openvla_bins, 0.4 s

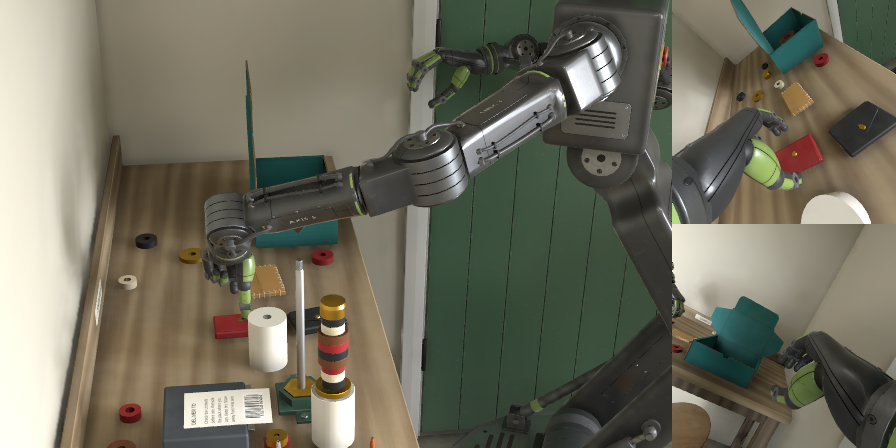R 179 -262 2166, -65 75 6, -71 -59 -38, 36, tips 15 21 124, 21 73 125, 4 72 125, -12 73 122, -27 75 109. L -149 118 1711, 5 89 46, 20 44 -87, 70, tips 15 -4 124, 24 -89 125, 7 -89 125, -10 -40 66, -22 -39 59. Base. Camera 933, 0 -89 -45

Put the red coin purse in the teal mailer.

128 128 128 128 128 128 95 128 128 128 128 128 128 128 128 128 128 128 128 128 128 128 128 135 130 126 133 130 187 128 128 128 128 128 128 128 128 128 128 128 128 128 128 128 128 128 128
